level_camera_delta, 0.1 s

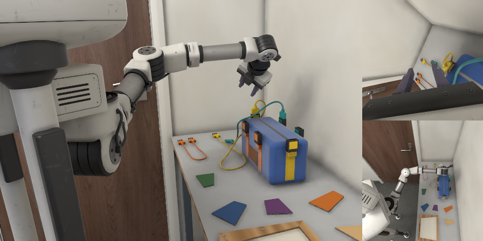R 234 220 1129, -10 69 72, 68 57 -45, 46. Base. Camera 467, -2 28 96, 100 6 0

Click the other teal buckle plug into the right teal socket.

R484517524490535534500 B500500500
